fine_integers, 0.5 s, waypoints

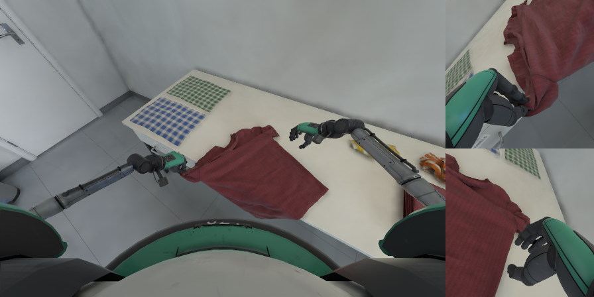R 493 -343 938, 1 -1 -100, 88 47 0, 36, tips 15 21 124, 21 72 125, 4 73 125, -12 72 122, -28 75 109. L 395 191 852, 4 -4 -100, -71 70 -5, 0, tips 14 -40 124, 23 -52 126, 6 -52 126, -12 -46 122, -27 -48 109. Base. Head 0 54. Camera 74 0 1480, 58 0 -81, 0 -100 0
49349,-34262,93825,16077,26902,-20,3629,1516,2127,12420,2110,7219,12510,426,7294,12531,-1218,7223,12200,-2784,7504,10904,39525,19077,85222,-12010,28802,-741,0,1390,-4037,12424,2281,-5187,12619,551,-5219,12632,-1244,-4647,12181,-2715,-4843,10906,0,0,0,-6,9493

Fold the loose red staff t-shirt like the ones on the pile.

49262,-34219,93965,16075,26919,-15,3607,1507,2139,12420,2113,7203,12507,448,7310,12503,-1215,7229,12197,-2781,7509,10901,39511,19098,85362,-12010,28824,-726,0,1932,-7593,10553,1891,-2993,11574,505,-3974,11952,-1244,-4641,12181,-2708,-4840,10906,7,-2,5,-6,9487
